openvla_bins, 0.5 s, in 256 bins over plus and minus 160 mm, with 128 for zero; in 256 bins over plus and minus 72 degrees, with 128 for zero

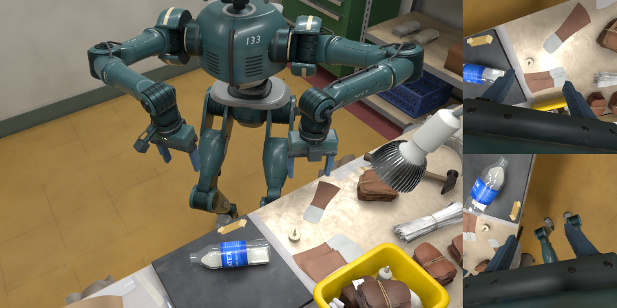R -126 19 1063, 17 68 72, -88 -23 42, 80. L 195 44 1053, 5 73 69, 100 -6 -1, 81. Camera 1733, -5 -73 -68

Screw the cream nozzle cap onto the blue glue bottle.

181 212 114 136 188 143 185 116 195 150 126 90 93 144
